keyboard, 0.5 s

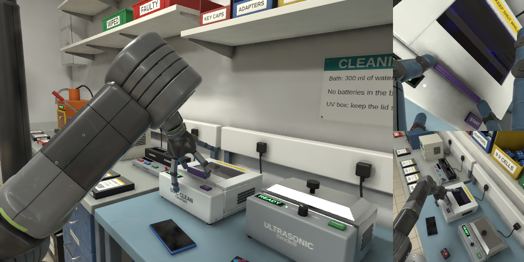R 2 261 798, 39 85 34, 66 0 -76, 90, tips 0 -54 146, 101 0 140, 1 52 147, -89 0 145. Camera 385, 0 17 99, 100 -2 0

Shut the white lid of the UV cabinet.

> a31 r72 s27 i6 l7 z31 thumb 0 -13 0 index 10 0 -8 middle -1 15 0 ring -24 0 -14
